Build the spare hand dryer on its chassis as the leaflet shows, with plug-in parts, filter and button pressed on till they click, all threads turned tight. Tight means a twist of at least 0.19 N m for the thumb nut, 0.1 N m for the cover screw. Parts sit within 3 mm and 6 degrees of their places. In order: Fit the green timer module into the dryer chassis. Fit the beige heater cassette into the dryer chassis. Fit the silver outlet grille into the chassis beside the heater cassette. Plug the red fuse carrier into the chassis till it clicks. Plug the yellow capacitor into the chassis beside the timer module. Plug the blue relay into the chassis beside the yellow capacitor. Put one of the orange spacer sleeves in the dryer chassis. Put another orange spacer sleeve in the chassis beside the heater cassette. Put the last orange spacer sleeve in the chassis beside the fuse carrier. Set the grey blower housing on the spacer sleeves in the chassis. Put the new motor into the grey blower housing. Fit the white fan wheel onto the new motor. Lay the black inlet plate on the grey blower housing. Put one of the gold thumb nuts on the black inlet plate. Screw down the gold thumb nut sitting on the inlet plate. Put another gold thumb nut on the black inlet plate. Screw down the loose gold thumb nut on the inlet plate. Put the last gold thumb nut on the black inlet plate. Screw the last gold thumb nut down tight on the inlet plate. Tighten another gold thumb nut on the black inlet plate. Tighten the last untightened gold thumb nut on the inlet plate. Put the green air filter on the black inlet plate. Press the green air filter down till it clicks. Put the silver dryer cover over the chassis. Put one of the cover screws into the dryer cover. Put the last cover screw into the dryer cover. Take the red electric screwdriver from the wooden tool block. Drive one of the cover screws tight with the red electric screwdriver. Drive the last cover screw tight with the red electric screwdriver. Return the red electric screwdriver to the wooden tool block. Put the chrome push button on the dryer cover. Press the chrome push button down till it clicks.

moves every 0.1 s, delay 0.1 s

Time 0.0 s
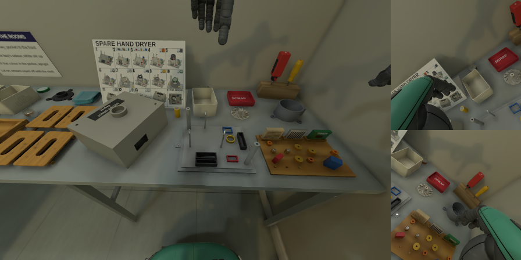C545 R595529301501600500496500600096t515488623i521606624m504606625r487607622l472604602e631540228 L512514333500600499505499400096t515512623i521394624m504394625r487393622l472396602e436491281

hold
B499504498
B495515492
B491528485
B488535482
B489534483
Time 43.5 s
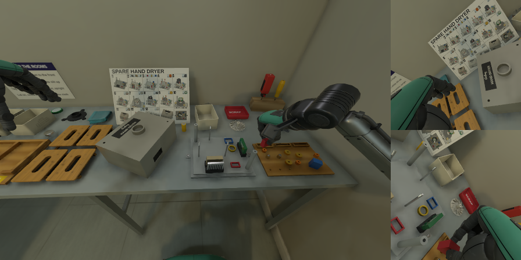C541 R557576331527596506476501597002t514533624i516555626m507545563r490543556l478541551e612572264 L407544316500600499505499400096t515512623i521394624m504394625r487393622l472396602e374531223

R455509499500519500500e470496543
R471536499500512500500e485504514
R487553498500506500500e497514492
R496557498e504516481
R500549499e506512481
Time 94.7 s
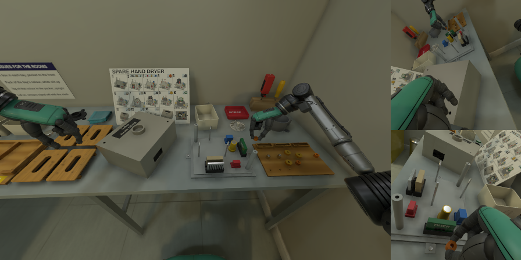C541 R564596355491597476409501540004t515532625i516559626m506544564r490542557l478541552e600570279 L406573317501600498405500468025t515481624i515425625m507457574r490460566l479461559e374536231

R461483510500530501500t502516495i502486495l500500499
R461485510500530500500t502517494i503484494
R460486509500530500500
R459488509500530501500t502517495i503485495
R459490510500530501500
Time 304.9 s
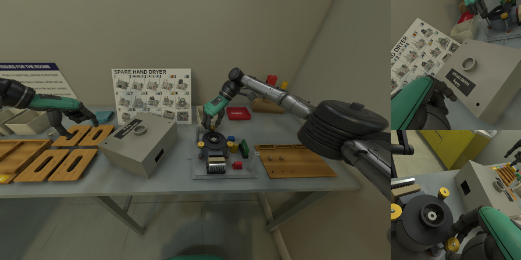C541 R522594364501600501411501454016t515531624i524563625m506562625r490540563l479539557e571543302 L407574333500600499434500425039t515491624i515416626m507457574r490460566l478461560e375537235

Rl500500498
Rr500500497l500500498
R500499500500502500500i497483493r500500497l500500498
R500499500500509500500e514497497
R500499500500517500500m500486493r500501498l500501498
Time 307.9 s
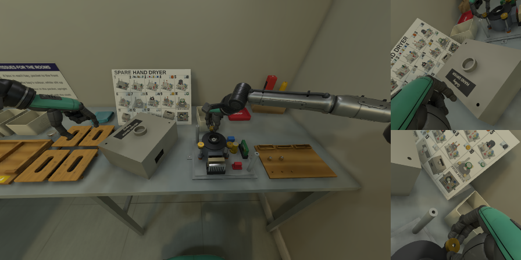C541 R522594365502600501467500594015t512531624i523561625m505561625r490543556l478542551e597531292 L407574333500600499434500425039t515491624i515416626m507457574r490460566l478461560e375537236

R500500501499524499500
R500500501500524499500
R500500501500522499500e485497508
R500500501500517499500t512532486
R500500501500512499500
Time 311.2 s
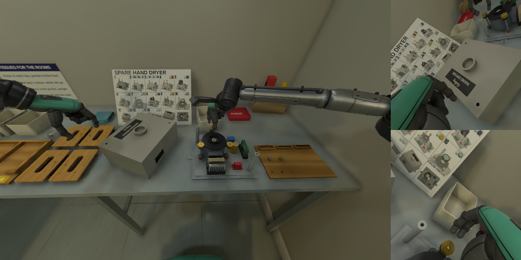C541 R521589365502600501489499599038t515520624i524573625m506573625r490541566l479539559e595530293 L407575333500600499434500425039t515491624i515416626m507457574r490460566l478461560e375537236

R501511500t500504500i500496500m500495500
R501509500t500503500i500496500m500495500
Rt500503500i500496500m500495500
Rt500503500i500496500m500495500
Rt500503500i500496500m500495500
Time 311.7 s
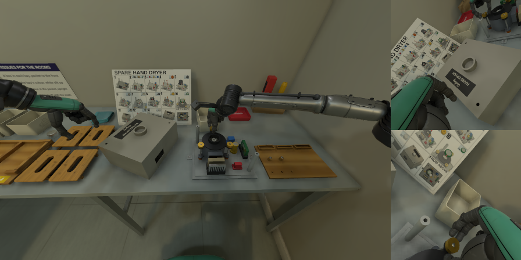C541 R522594365502600501489499599026t515525624i524567625m506565625r490541566l479539559e595531293 L407575333500600499434500425039t515491624i515416626m507457574r490460566l478461560e375537236

Rt500504500i500496500m500499499
Rt500504500i500496500m500500499
R500500499t500499500i499500500m500498499
Rt501511497i499495498m500492498r500500499l500500499
Rt502523492i498489496m499486495r500500497l501500497
Rt503529489i498485495m499484493
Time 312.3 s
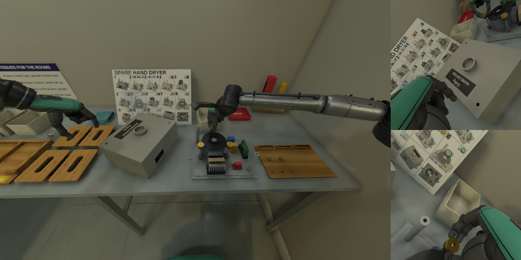C541 R522594365502600501489499599020t515529624i523563625m507563625r490540566l479539559e595531293 L407575333500600499434500425039t515491624i515416626m507457574r490460566l478461560e375537236

Rt503529488i498485495m499484493r500500497l501501497
Rt504530487i498484494m499483492r500500497l501501497
Rt504530487
Rr500500497l500500498
Rt504523492i498488496m500486494l500500498
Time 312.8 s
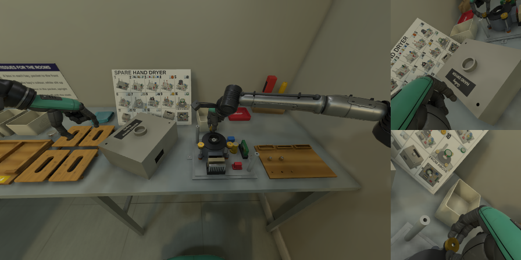C541 R522594365502600501489499599016t514531623i524562625m506562625r490540561l479540554e595531293 L407575333500600499434500425039t515491624i515416626m507457574r490460566l478461560e375537236

Rt504520493i498489496m500488495r500501497l500500498
R500500500500506501500l500501498
R500500500500513500500t504524491i497487496m499486494r500501498
R500500500499516500500t504523492i497488496r499501498
R500500500499517500500t505525491l500501499
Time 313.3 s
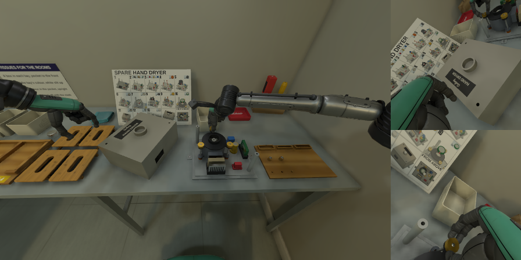C541 R522594365501600501501499600017t514530624i524561625m507562626r490541557l479541552e594531294 L407575333500600499434500425039t515491624i515416626m507457574r490460566l478461560e375537236

R501500500500517499500t505528489i498487495m498483492r499501499e488497506
R501500499500517499500t505531487i498486495m498482491r500501499
R502500499500517499500i498487495
R502500499499517500500t507530487m499481490
R502500499499517500500
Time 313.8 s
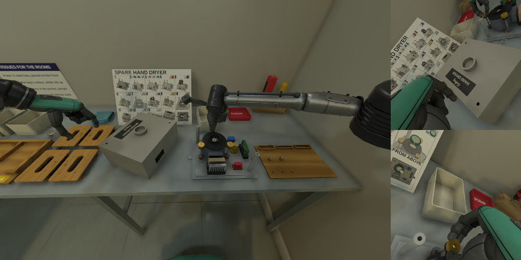C541 R522594365501600501533499594015t512531623i524559624m507563626r490543556l478542551e586531298 L407575333501600499434500425039t515491624i515416626m507457574r490460566l478461560e375537235

R503500499500516499500
R503500499500513499500e489498504
R503500499499509500500
R503500499499507500500
R503500499500506500500
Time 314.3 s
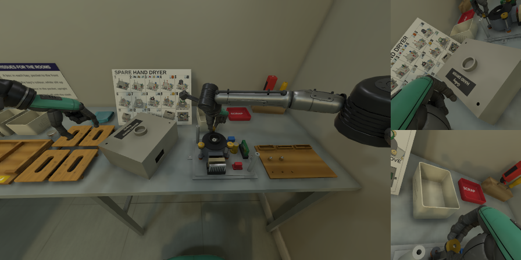C541 R521593365501600500551499586015t513531623i524559624m507563626r490543556l478542551e581531299 L407575333501600499434500425039t515491624i515416626m507457574r490460566l478461560e375537235

R503500499500506500500t509530487i498489496m498479490
R503500499499506499500
R503500499499504499500
R502500499500502500500
hold
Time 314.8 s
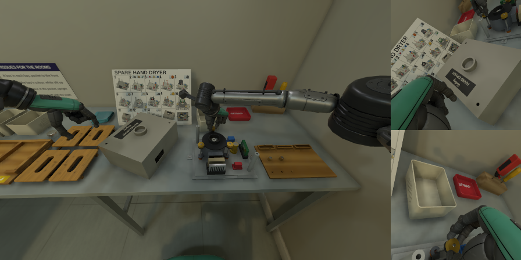C541 R522594365502600500557499582014t514531623i525559625m504561625r490543556l478542551e579531300 L407575333501600499434500425039t515491624i515416626m507457574r490460566l478461560e375537236

Rt509530487i496488495m501482491
R502500500500501500500
R502500500500505500500
R501500499501509500500
R500500500501512500500
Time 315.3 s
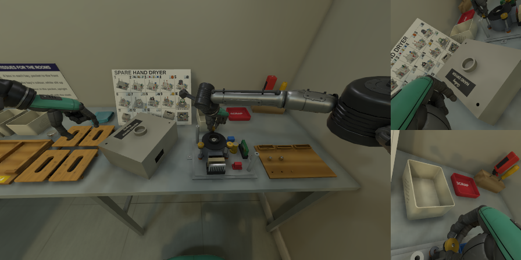C541 R522594365501600501561499579015t515531624i525560625m507561625r490543556l478542551e578532301 L407575333500600499434500425039t515491624i515416626m507457574r490460566l478461560e375537236

R500500500500513500500
R500499500500513500500
R501499500500512500500t511530487i496486494
R501500500500509500500
R501500499500506500500t513531487m497481490
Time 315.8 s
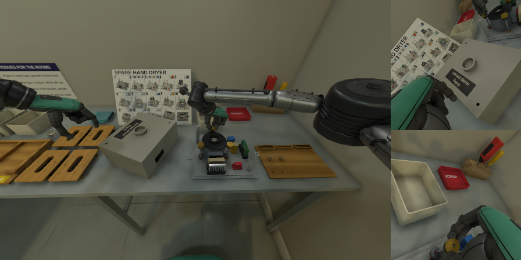C541 R522593365502600501577498564016t512531623i524561625m508562625r490543556l478542551e573533302 L407575333500600499434500425039t515491624i515416626m507457574r490460566l478461560e375537236

R500499500500504500500e495497501
R499500501500504500500
R499500501500505500500i498484494m500486493
R499499501500505500500
R499499501500504500500
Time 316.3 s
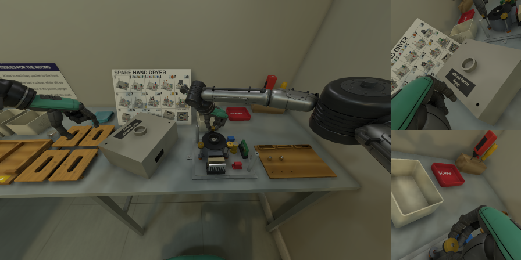C541 R522593365502600501582498558014t513531623i524561625m504558624r490543556l478542551e570533303 L407574333500600499434500425039t515491624i515416626m507457574r490460566l478461560e375537236

R499500501500504500500
R499500502500504500500
R499500502500504500500
R499500502500504501500t513531486i497482493m502489494
R499500503500504501500
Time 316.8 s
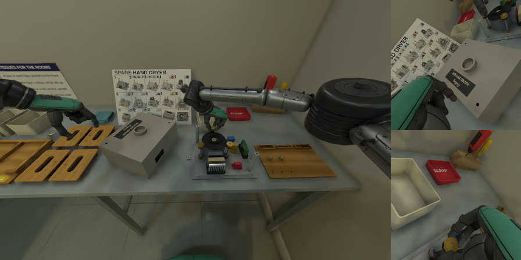C541 R522593364502600500586498552013t513531623i524562625m504557623r490543556l478542551e569533303 L407574333500600499434500425039t515491624i515416626m507457574r490460566l478461560e375537236

R499499503500503500500
hold
hold
R498499503501506501500
R498499503501511501500
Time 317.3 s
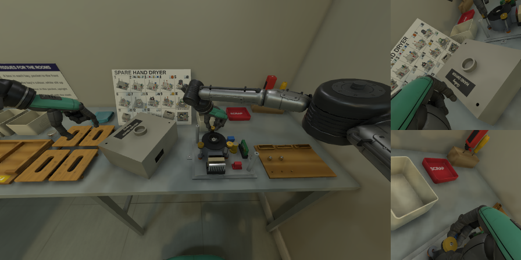C541 R522593364501600500588499547013t514531623i525561625m506557624r490543556l478542551e567534303 L407574333500600499434500425039t515491624i515416626m507457574r490460566l478461560e375537236

R498499503501513500500
R498499504501514500500
R498499504501514500500t515531486i495482492
R499499503500513500500
R499499503500510500500t518531486
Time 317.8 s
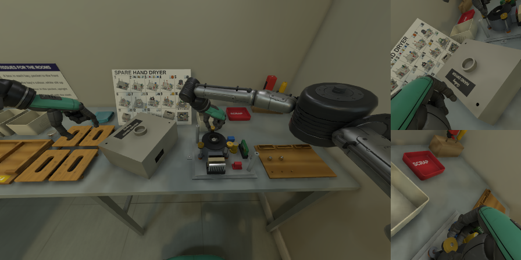C541 R522593364502600500596498527013t510532623i525561625m507558624r490543556l478542551e562536304 L407574333500600499434500425039t515491624i515416626m507457574r490460566l478461560e375537236

R499499503501507500500
R499499503501506500500
R499499504500506501500t519531486
R500500501500499500500
hold
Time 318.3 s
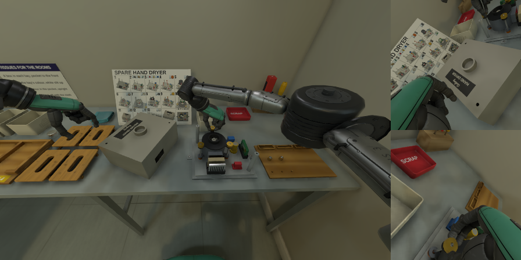C541 R522593364502600500598498518013t511532623i524562625m507558624r490543556l478542551e559537304 L407574333500600499434500425039t515491624i515416626m507457574r490460566l478461560e375537236

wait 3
R500501502t513521492i497487495m499492496
Rt503505499i499497499m500498499
Rt500499500i500501500m500501500
Rt501499500i500502500m500501500
Rt502498500i500502500m500502500
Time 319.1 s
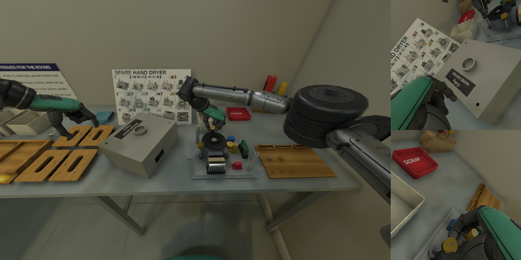C541 R522594364502600500598498519017t510530623i524563625m507559624r490543556l478542551e560537304 L407574333500600499434500425039t515491624i515416626m507457574r490460566l478461560e375537236

R500499501t502498500i500502500m500502500
R501489500t503494500i500506500m500509501r500499502l500499501
R506478498t504492500i500507500m500512501r500497503l500498505
R525474492t503494501i499505500r500498506l500499504e528473496
R544477484t502498501m500504501r500499504l500499503e545460490
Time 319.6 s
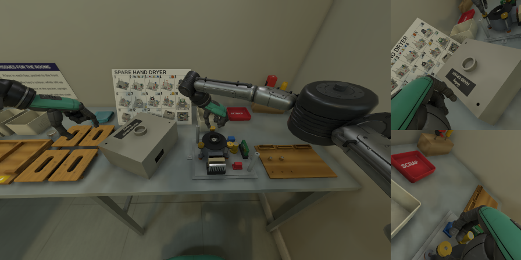C541 R526586362502600501598498519035t515521624i524571625m507571625r490540559l478540554e566531303 L407575333501600499434500425039t515491624i515416626m507457574r490460566l478461560e375537235

R556481480r500500503l501499504e551456483
R559484479r500500502l501499504e552466478
R558485479t500501500r500500502l501500504e552480474
R557486479r500500502e552490471
R558487479499500500500r500500502e550496468
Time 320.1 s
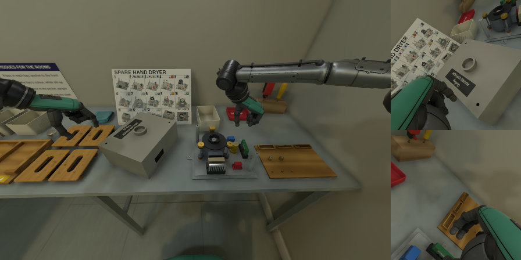C541 R556578352501600501598498519035t515522624i523571625m507572626r490540564l479539559e593516291 L407574333501600499434500425039t515491624i515416626m507457574r490460566l478461560e375537236

R558487479r500500502e547500465
R557488480499500500500r500500502e542501463
R554488481
R543491485
R529494489
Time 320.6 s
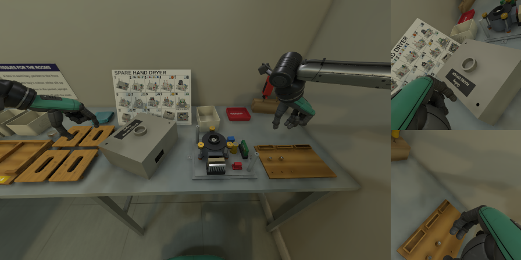C541 R583572343500600500598499519034t515522624i523571625m507572626r490540566l479539560e612517276 L407575333501600499434500425039t515491624i515416626m507457574r490460566l478461560e375537236

R515497495
hold
R500499501500500500500
R499499500
hold
B500503500
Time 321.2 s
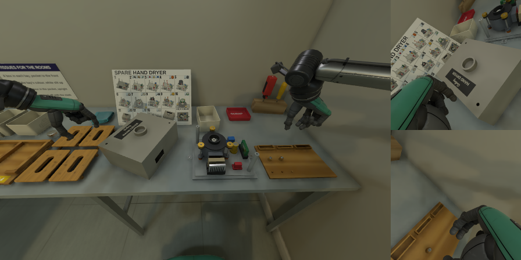C541 R589571341501600500598499519034t515522624i523571625m507572626r490540566l479539560e617519270 L407575333500600499434500425039t515491624i515416626m507457574r490460566l478461560e375537236

R500500500 B499508500
B499513500
B499519500
B498524500
B497529499
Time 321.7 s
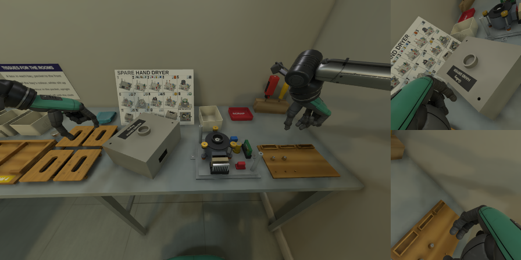C541 R589571341500600500598500519034t515522624i523571625m507572626r490540566l479539560e615519270 L407575333500600499434500425039t515491624i515416626m507457574r490460566l478461560e373537235

B497534499
B497539500
B497543500
B497547500
B496550499
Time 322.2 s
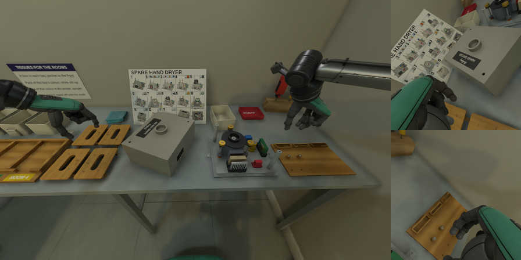C541 R589571341501600500598499519034t515522624i523571625m507572626r490540566l479539560e617519270 L407575333500600499434500425039t515491624i515416626m507457574r490460566l478461560e374537236

B496553499
B496555499
B495558500
B495559500
B495561499
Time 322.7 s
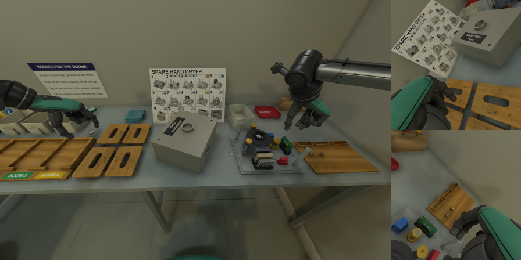C541 R589571341501600500598499519034t515522624i523571625m507572626r490540566l479539560e617519270 L407575333500600499434500425039t515491624i515416626m507457574r490460566l478461560e374537236

B495561499
B495561500
B496560500
B496560499
B495558499
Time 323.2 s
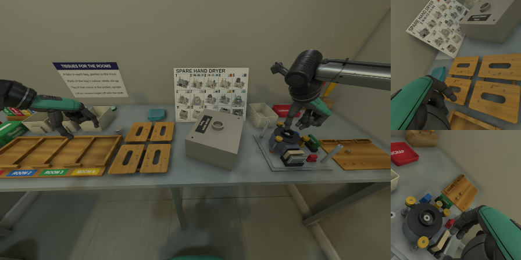C541 R589571341501600500598499519034t515522624i523571625m507572626r490540566l479539560e617519270 L407575333500600499434500425039t515491624i515416626m507457574r490460566l478461560e375537236

B495556500
B496554500
B496551499
B496547499
B497544500
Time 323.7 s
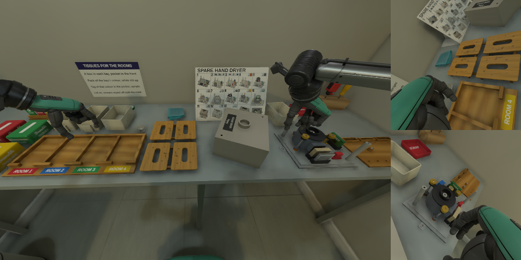C541 R589571341501600500598499519034t515522624i523571625m507572626r490540566l479539560e617519270 L407575333501600499434500425039t515491624i515416626m507457574r490460566l478461560e375537236

B497540500
B497535499
B497530499
B498525500
B499520500
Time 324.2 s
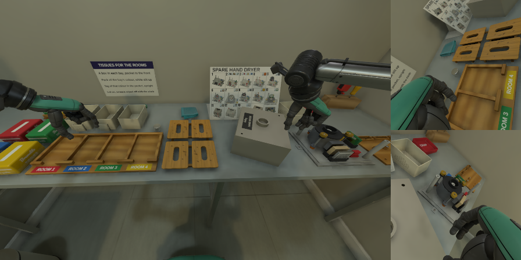C541 R589571341501600500598499519034t515522624i523571625m507572626r490540566l479539560e616519270 L407575333501600499434500425039t515491624i515416626m507457574r490460566l478461560e374537236

B499515500
B499509500
B500504500
B503503500
B508505500
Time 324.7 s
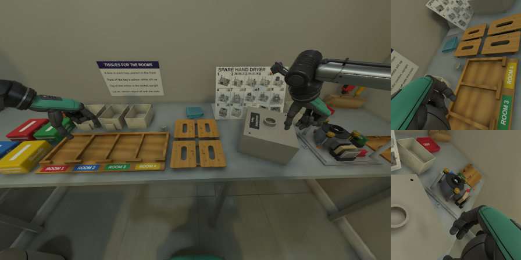C541 R589571341501600500598499519034t515522624i523571625m507572626r490540566l479539560e618519270 L407575333501600499434500425039t515491624i515416626m507457574r490460566l478461560e375537236

B514510500
B520515500
B525519500
B529522500
B532524500
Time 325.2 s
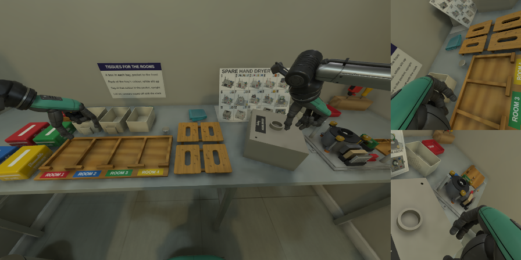C541 R589571341501600500598499519034t515522624i523571625m507572626r490540566l479539560e617519270 L407575333500600499434500425039t515491624i515416626m507457574r490460566l478461560e375537236

B536526501
B539528501
B541530500
B541531500
B541531500
